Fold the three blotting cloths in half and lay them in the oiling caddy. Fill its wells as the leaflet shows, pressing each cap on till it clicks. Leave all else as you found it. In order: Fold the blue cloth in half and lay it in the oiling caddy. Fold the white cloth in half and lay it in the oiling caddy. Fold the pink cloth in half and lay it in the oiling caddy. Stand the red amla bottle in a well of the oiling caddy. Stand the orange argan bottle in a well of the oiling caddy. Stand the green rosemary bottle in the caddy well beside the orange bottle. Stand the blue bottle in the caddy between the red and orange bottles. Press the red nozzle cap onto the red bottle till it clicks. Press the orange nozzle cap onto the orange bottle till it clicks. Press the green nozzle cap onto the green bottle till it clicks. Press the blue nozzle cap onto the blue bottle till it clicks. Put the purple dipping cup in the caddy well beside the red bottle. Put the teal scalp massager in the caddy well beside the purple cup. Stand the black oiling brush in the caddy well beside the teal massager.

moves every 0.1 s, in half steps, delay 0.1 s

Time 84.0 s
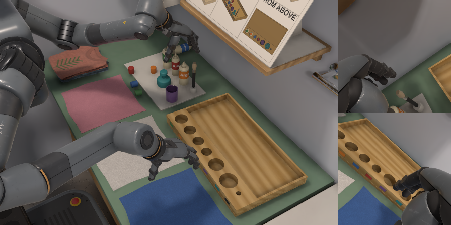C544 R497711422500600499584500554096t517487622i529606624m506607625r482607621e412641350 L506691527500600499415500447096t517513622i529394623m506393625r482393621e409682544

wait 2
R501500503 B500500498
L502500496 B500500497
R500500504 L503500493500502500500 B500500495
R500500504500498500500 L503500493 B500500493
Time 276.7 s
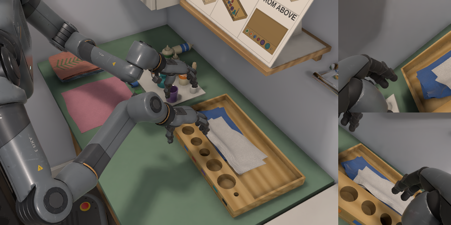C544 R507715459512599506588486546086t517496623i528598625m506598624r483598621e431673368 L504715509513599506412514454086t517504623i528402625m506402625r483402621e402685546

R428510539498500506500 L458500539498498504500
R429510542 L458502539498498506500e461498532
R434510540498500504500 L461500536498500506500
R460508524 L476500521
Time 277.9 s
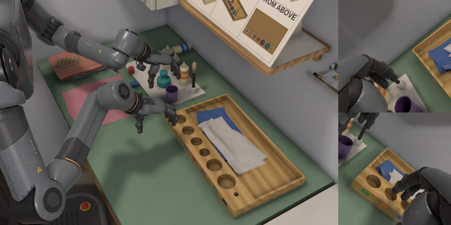C544 R483719472508600504588491546086t517496623i528598625m506598624r483598621e424681375 L490715522507600504412508454086t517504623i528402625m506402625r483402621e389685556

R433516548498500504500e482526538 L464500535498498506500
R435516547497500503500e483524541 L467500532
R437518548498500504500e484522543 L471500529498500504500
R436520549498498504500 L474502526
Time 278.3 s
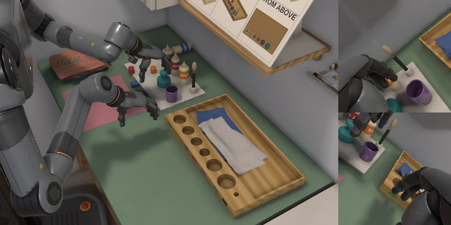C544 R470722482506600503588493547086t517496623i528598625m506598624r483598621e421687383 L483715529504600503412505453086t517504623i528402625m506402625r483402621e380683560

R435520553498498504500 L477502525499500502500
R436522556 L477504525
R439526555499500502500 L477508523499498502500
R444532553 L479508519
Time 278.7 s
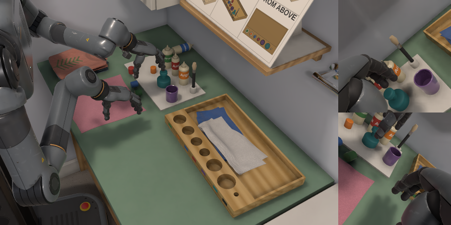C544 R454727495503600502588496547086t517496623i528598625m506598624r483598621e416692394 L476715535503600502412503453086t517504623i528402625m506402625r483402621e373681564

R452536547499498502500e491510542 L482508518
R468536536e498506532 L484508513
R481536525499500502500e495502522 L487508505
R489534515 L490508502
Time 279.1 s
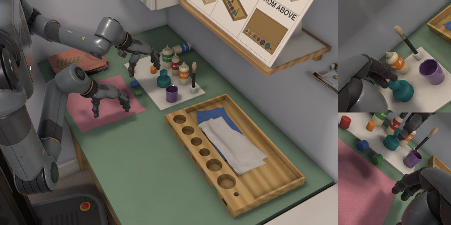C544 R444734504503600501588497548086t517496623i528598625m506598624r483598621e413694403 L473717539502600502412502452086t517504623i528402625m506402625r483402621e368680565

R494528510 L493506501
R496516505502500501500 L496502500
hold
hold
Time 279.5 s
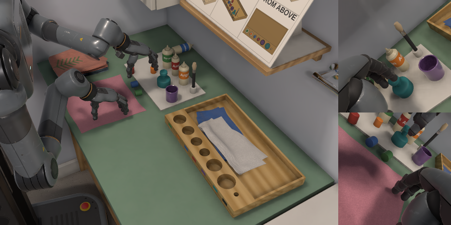C544 R442741508502600501588498547086t517496623i528598625m506598624r483598621e413694405 L471718539502600502412502452086t517504623i528402625m506402625r483402621e366679565

hold
hold
R498502499
R498504499
R499506497
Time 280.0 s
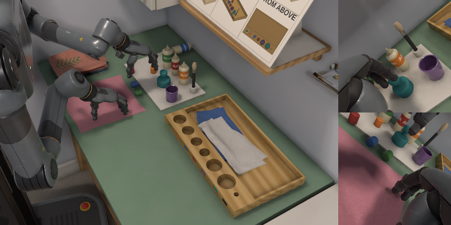C544 R442741507502600501588498547086t517496623i528598625m506598624r483598621e412694405 L471718539502600502412502452086t517504623i528402625m506402625r483402621e366679565

R499508497
R496510498
R498510499
R500508500
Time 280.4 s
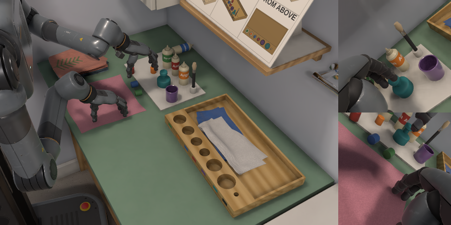C544 R441743507502600501588498547086t517496623i528598625m506598624r483598621e412694405 L471718539502600502412502452086t517504623i528402625m506402625r483402621e366679565

R500506500
R500506500
R500506500
R500504500
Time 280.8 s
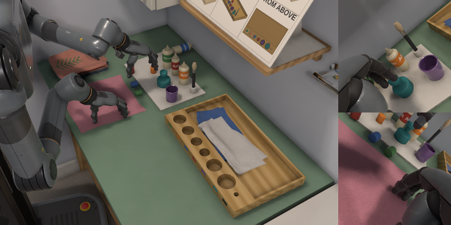C544 R441745507502600501588498547086t517496623i528598625m506598624r483598621e412694405 L471718539502600502412502452086t517504623i528402625m506402625r483402621e366679565

hold
hold
R500502500
R500504500
hold
hold
R498506499
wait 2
R500506494m500500501 L498502499
R503506488 L494502500
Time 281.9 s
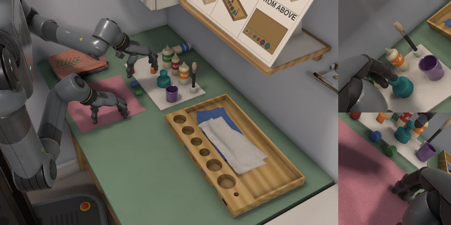C544 R441745507501600501588498547086t517495623i528598625m506598624r483598621e412694405 L471718539502600502412503452086t517504623i528402625m506402625r483402621e366679565

R506506481 L490500498
R508508475 L486500497
R509508467m500499500 L483500493
R512508460t496499500m500498500 L480502492
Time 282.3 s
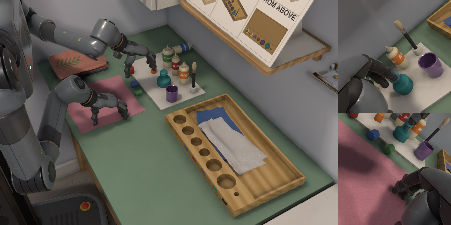C544 R442745505501600501588498547086t519496624i528598625m506599625r483598621e412694402 L469718539502600502412503452086t517504623i528402625m506402625r483402621e364679565

R514508460e510492465 L478504491499500502500
R515506463t495499500 L479504489
R515508463 L478504485
R517508464t495500500 L476506484
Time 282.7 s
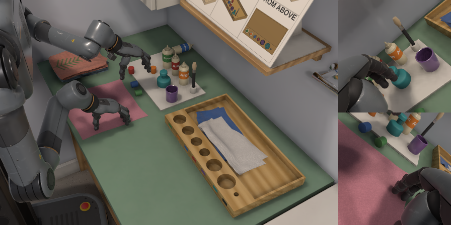C544 R444745498501600502588498547086t520495624i528598625m506598625r483598621e413693395 L464719538502600501412502452086t517504623i528402625m506402625r483402621e360678565

R517508464t495501500 L477508482
R516508466t495501500 L476510479e483496499
R516508466t495501499 L474512479
R518508466t495501499 L473514480
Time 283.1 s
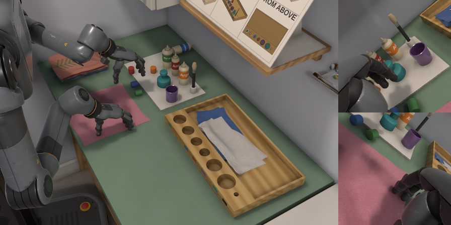C544 R447745491501600502588498547087t518495624i528598625m506597625r483598621e413691389 L458721533502600501412502452086t517504623i528402625m506402625r483402621e356678564

R518508466t495502499m500501500 L474516479
R518508466 L474516479
R517506468t497502500 L475516477
R517506468 L477516477
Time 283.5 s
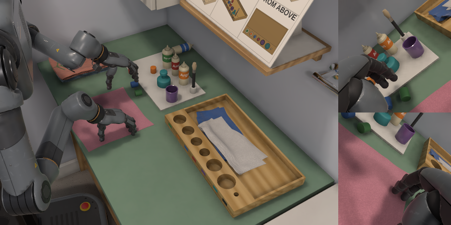C544 R451745485502600502588498547086t515495623i528598625m506598625r483598621e414689384 L452724529502600501412502452086t517504623i528402625m506402625r483402621e351678562

R514506471t498501500 L478516480500502500500
R514506471t499501500e509488478 L478516480
R516506472t499501501 L479516478
R515506474t499501501 L481518477
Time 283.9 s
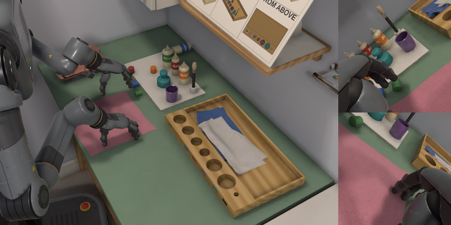C544 R453745480502600501588498547086t515496623i528598625m506599625r483598621e415686379 L447727525502600501412502453086t517504623i528402625m506402625r483402621e347678560

R515506474t499501501 L483518478
R513508473 L483520478
R513508475t497501500 L484520476
R513508475 L485520474e497504492
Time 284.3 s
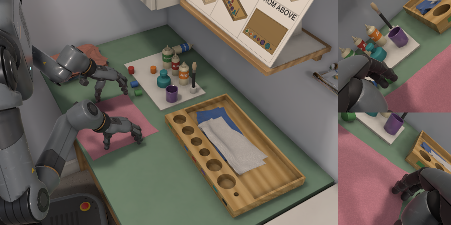C544 R456745475501600502588498547086t519495624i528598625m506598625r483598621e416684375 L442731520502600501412502453086t517504623i528402625m506402625r483402621e344678557

R515508474t495501499 L487520475
R514508476m500499500 L488520476
R511508479t494502499 L489520478
R509508482 L491516481
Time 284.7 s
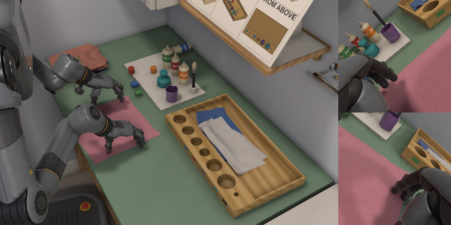C544 R458745471501600501588498547087t518495624i528598625m506598625r483598621e416682372 L439736514502600501412502453086t517504623i528402625m506402625r483402621e343679555

R508508486 L493512486
R507506488 L497508492
L500506496
hold
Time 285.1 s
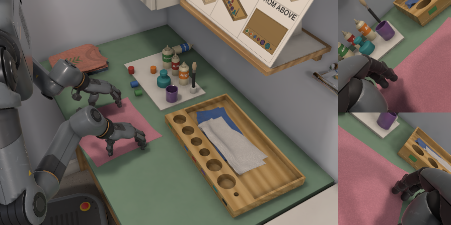C544 R459745469502600501588498547086t516496623i528598625m506598624r483598621e416681371 L437739511502600501412502453086t517504623i528402625m506402625r483402621e343680553

hold
Rt499502501
L500500500
Rm500501500 L498500499
R502504494 L498502499500498500500
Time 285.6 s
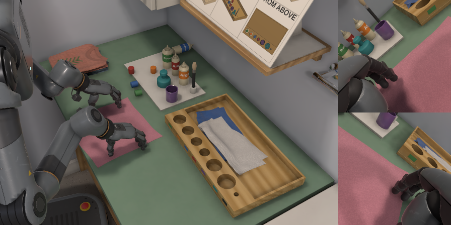C544 R460745469502600501588498547085t516496623i528598625m506598624r483598621e416681371 L437739511502600501412502453086t517504623i528402625m506402625r483402621e343680553

R502502496t499501500 L496504498500496500500
R501498498 L494504498500496500500
R500496500t499500500 L490504498500496500500
R499494502 L490506498500496500500
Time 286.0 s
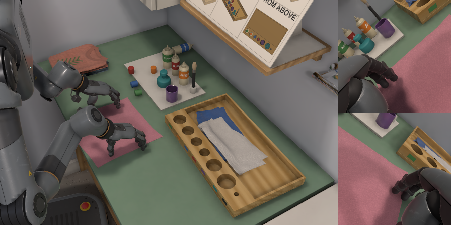C544 R460744469502600501588498547085t515497624i528598625m506598624r483598621e416681370 L436740511502600501413502450086t517504623i528402625m506402625r483402621e342680552

R496494505500496500500t501499500 L488506497500494500500
R494496508500494500500t502499500 L487506499500494500500
R495498511500492500500 L487506499500496500500
R497498512500490500500 L488506497500496500500
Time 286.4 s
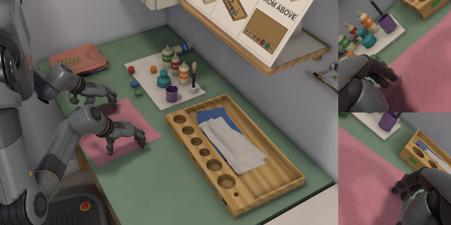C544 R459744470502600501587498549086t516496624i528598625m506598624r483598621e417681370 L434741511502600501415502447086t517504623i528402625m506402625r483402621e340680550

R497498512500490500500 L490506498500496500500
R496500509500492500500 L492506499500496500500
L496508500
R499506502 L498510499500498500500
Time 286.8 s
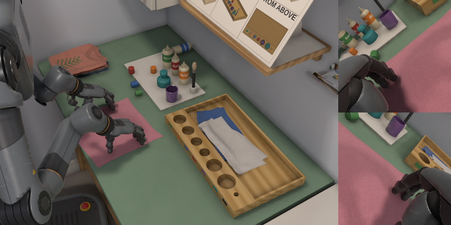C544 R458743472502600501583498556086t517496624i528598625m506598624r483598621e419681371 L431742510502600501417502444086t517504623i528402625m506402625r483402621e338680549

R500508500 L500510500
R500510500 L500510500
R500508500 L500508500
R500506500 L500506500
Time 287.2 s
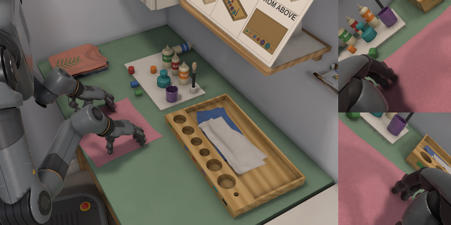C544 R458745473502600501583498556086t517495624i528598625m506598624r483598621e418681372 L431744510502600501417502444086t516505623i528402625m506402625r483402621e338680549

Re507496499
hold
hold
R499506497m500500501 Lt501500501
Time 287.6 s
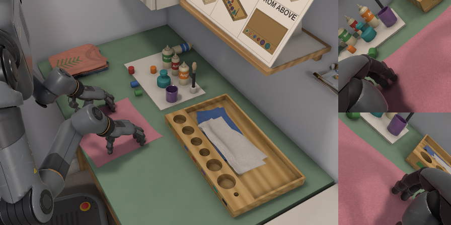C544 R458745473501600501583498556087t516495624i528598625m506598624r483598621e420680372 L431744510502600501417502444086t516505623i528402625m506402625r483402621e339680548

Rt500503500i500497500m500497500r500497500 Lt501496501i500503500m500503500r500502500
Rt500508500i499491500m500491500r501491500 L500506500499500502500t501490500i499509500m500508500r501508500
R500508500t500512500i499488500m500488500r501488500 Lt501490500i499512500m500512500r501511500
Rt500513500i499488500m500488500r501488500 L499508502t501489500i499512500m500512500r501511500
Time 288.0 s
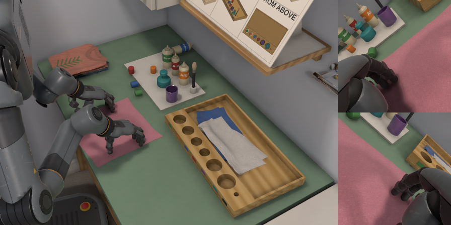C544 R458745472502600501583498556084t516496623i528594625m506597624r483595621e419680372 L431744510501600500417501444083t516504624i528405625m506403624r483404621e339680548

Rt501501500i499488500m500500501r501488500 Lt500488500i499512500m500499500r501511500
Rt501510501i500497500m500497500r500497500 Lt500493500i500503500m500502500r500504500
R501508498t502526500i499490500m500492500r500499500 Lt501477500i499510500m500507500r500502500
Rt503540496i499484498m500487499 L499508502t502463496i499518498m500513499
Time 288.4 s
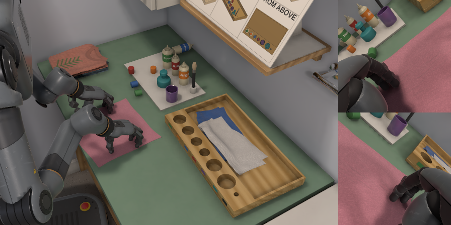C544 R458745473502600501583498556070t516500623i527581625m506592625r484581621e419681372 L431744510501600501417501444069t516497623i527416625m506407624r484417621e339680548

Rt503543493i499482497m500486499 Lt503458493i498521497m500514499r500501500
Rt504541490i499484496m500487498r500495500 Lt504461490i499519496m500513498r500505500
Rt503529490i499486496m500486498r501490500 Lt500511501i501492501m500505501r501506500
Rt499479505i501513503m500497502r500495500 Lt498524505m500503502
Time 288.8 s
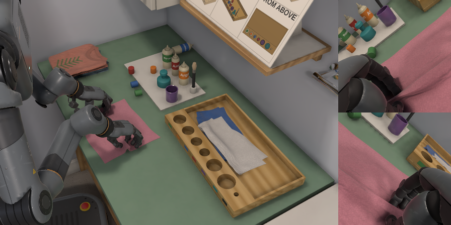C544 R458745472501600501583499556016t518538619i525563622m506578623r484581621e419681372 L431745510501600501417501444015t519460618i525436622m506421623r484418621e339680548

Rt498468508i502518504m500502503r500499500 Li501486503
R498504495500500500500t498467507i502519503m500505503 Lt499514502i501490502m500499502
Rt499482502i501512501 Lt499511501i501494501
R499508497t499484501i500503500m500504501 Lt499511501
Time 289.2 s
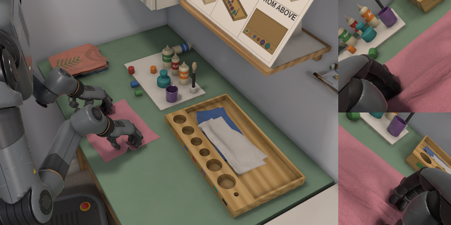C544 R458745473502600501583497556037t518523623i526578625m506576625r485577621e419680372 L432744510502600501417502444038t517478623i526424625m506424625r485423621e339680548

Rt498485501i500499500 Lt500511501i500496500
Rt498485501i500497500 Lt500511501m500498501
R500500500500500500500m500504500 L500500500500500500500
Rt499487500 Lt500511501i500501500
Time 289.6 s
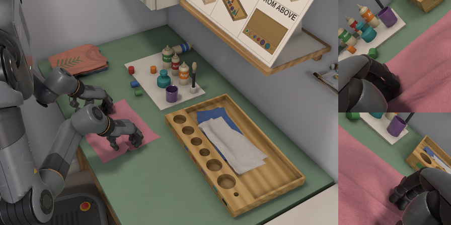C544 R458745473502600501583498556044t517517624i526578625m506577625r485577621e420680372 L432744511501600501417501444044t517482623i527420625m506424625r485423621e339680548

Rm500501500 Li500503500m500498500
Rt500497499m500498499
Rt500500499 Lt500501500
Rt500503500 Lt499500500i500501500
Rt500504500 Lt499498500
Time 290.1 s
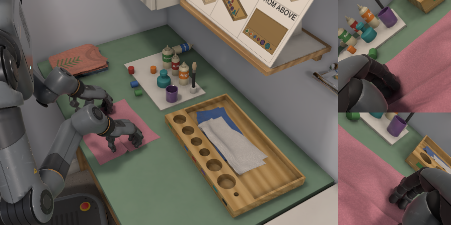C544 R458745473502600501583498556053t516508623i526577625m506578624r485577621e419681372 L432744511501600501417502444050t517489624i526422625m506422625r485423621e339680548

Rt500506500 Lt499497500
Rt500507500 Lt500497500
Rt500507500 Lt500496500m500501500
R500498500t501506500 L500500500t500495499m500501499
R500496500t501505500 L500496500
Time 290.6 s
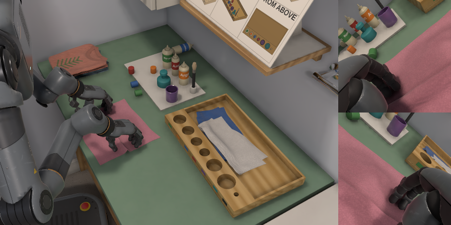C544 R458745473502600501583498556048t516513623i526577625m506578624r485577621e419681372 L432744510501600501417501444049t517488624i526423625m506422625r485423621e339680548

R502494501t501502500 L502494501t500496499
R504494502 L504494502t500499500
R506498502t500499500 L507496503
R507500505 L508498506
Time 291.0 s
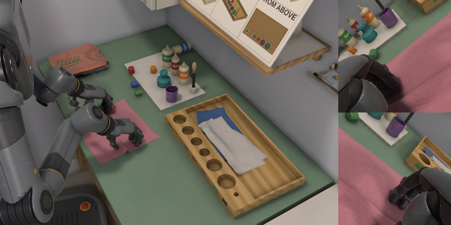C544 R459744473502600501583498556043t517518623i526577625m506578624r485577621e420680371 L432743511501600501417501444043t517483623i526423625m506423624r485423621e339680548

R505500504 L507502505
R503502503 L505504504
R504506502 L504506502
R502510501 L500508500
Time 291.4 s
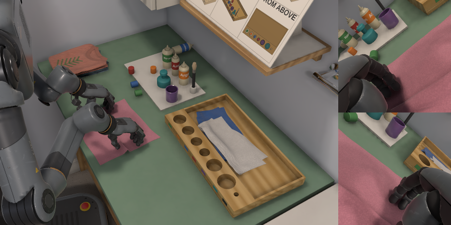C544 R460743474502600501583498556044t517517623i526577625m506578624r485577621e420681372 L434743512501600501417502444044t517483623i526423625m506423624r485423621e339680549

R500508500 L500508500
R498506499 L500508500
R498508499 Lt500501500
hold
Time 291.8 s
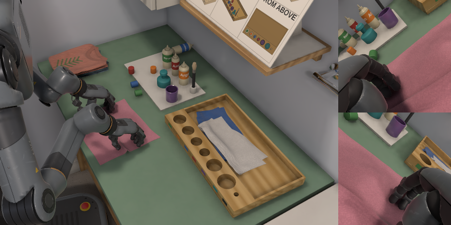C544 R460745474502600501583498556044t517517623i526577625m506578624r485577621e420681373 L434744512502600501417502444044t516483623i526423625m506423624r485423621e340681549

hold
Rt500503501i500495500m500497501r500496500 Lt501497501i500505500m500503501r500504500
Rt500504501i499494500m500496501r500495500 Lt501496501i499506500m500505501r500505500
Rm500495500 Lm500505500r500505500
Rt501505500i499494500m500494500r500495500 Lt501495500i499506500m500506500r500505500
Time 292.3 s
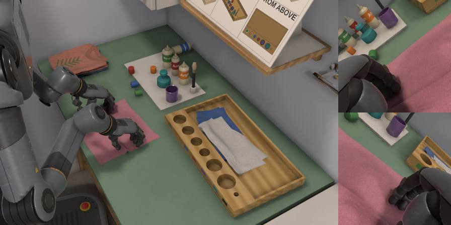C544 R460745474502600501583498556042t516518623i526575625m506576625r485575621e420681373 L434744512501600500417501444042t516483623i526425625m506424625r485425621e340681549

R503508499t501506500i499494500m500494500r500495500 Lt501494500i499506500m500506500r500505500
Ri499494500m500495500r500495500 Li499506500m500506500r500506500
Rt501501500i499493500m500494500r500495500 Lt501494500i499506500m500506500r501506500
Ri499494499m500494499r500495500 Lt501492499i499506499m500507499r500506500
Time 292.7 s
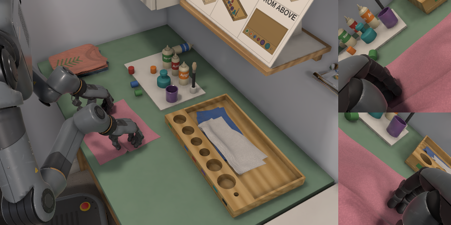C544 R460745474501600501583498556032t516519624i525567625m506569625r486568621e420681373 L434744512501600500417501444033t516481624i525433625m506430625r486432621e340681549

Ri499493499m500494499r500495500 Lt501491499i499506499m500506499r501506500
Ri499494500m500494500r500495500 Li499506500m500506500r501506500
Rr500495500 Lm500505500r501506500
Ri500495500m500496500r500495500 Lt501491499i500504500m500505500r501506500
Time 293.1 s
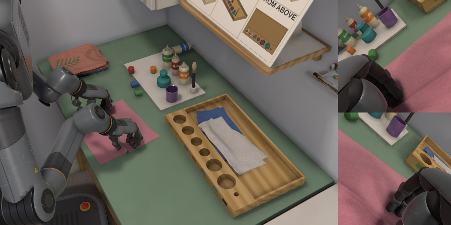C544 R460745474502600501583498556025t516519624i525559625m506562624r486562621e420681373 L433744511501600500417501444024t516479624i525440624m506438625r486439621e340681548

Ri499494500m500495500r500495500 Li499506500m500506500r501506500
Ri499494500m500495500r500495500 L501508503502500501500t501490500i499506500m500506500r501506500
Ri499494500m500495500r500495500 Lt501495500i499506500m500506500r501506499
Ri499494499m500494500r500495500 Lt500499500i499507499m500506500r501506499
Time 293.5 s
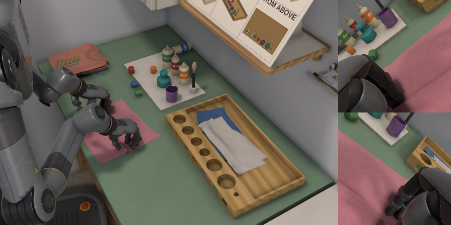C544 R460745474502600501583498556020t516518624i524553625m506557625r487556621e420681373 L434744511501600500417501444013t516474624i524445625m506444625r487446621e340681548

Rm500494500r500495500 Lm500504499
Rm500494499r500494500 Lt501485496i499507497m500504497
Rt501518498i500496499m500496498 Lt503471490i499512494m500508495
Rt502532492i499489495m500492496 Lt505459483i499518490m500511494
